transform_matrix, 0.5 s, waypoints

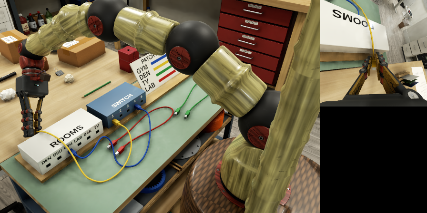R 688 209 59, -50 52 -70, 9 83 55, 13. Base. Camera -49 496 670, 48 -64 -60, -79 -61 0
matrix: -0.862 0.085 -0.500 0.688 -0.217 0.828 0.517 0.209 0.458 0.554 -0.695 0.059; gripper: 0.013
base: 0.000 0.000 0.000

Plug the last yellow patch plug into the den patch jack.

matrix: -0.870 -0.075 -0.487 0.678 -0.306 0.857 0.414 0.209 0.386 0.510 -0.769 0.094; gripper: 0.000
